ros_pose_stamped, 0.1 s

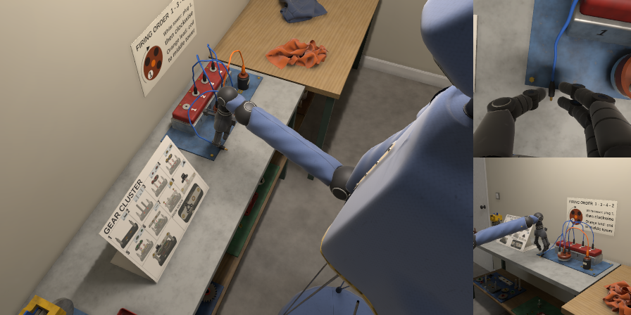R 818 -88 851, 14 7 -99, 45 -89 0, 21, tips 0 -23 177, 15 21 178, -15 21 178. Base. Camera 3 592 2148, 43 -41 -80, -69 -72 -1
pose: {position: {x: 0.8180, y: -0.0878, z: 0.8512}, orientation: {x: -0.970, y: -0.233, z: -0.075, w: 0.016}}
gripper: {position: 0.0214}
thumb: {thumb_x: 0.0000, thumb_y: -0.0226, thumb_z: 0.1767}
index: {index_x: 0.0152, index_y: 0.0212, index_z: 0.1779}
middle: {middle_x: -0.0152, middle_y: 0.0214, middle_z: 0.1779}
base: {forward: 0.0000, left: 0.0000, turn_left: 0.000}

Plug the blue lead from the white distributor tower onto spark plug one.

pose: {position: {x: 0.8210, y: -0.0870, z: 0.8284}, orientation: {x: -0.970, y: -0.230, z: -0.072, w: 0.014}}
thumb: {thumb_x: 0.0000, thumb_y: -0.0228, thumb_z: 0.1766}
index: {index_x: 0.0152, index_y: 0.0213, index_z: 0.1777}
middle: {middle_x: -0.0152, middle_y: 0.0212, middle_z: 0.1782}
